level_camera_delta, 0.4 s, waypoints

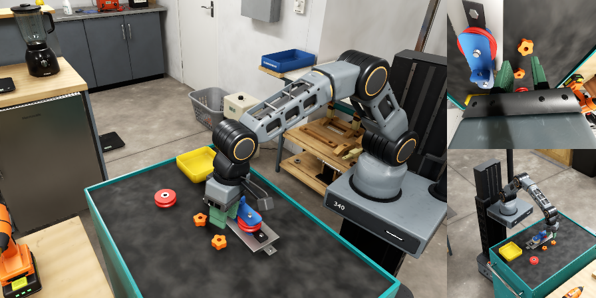R 1 515 533, -12 99 -8, -55 -13 -82, 34. Base. Camera 598, 0 54 84, 100 0 0

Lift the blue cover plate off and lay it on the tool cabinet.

R515477525477595499500 B500500500
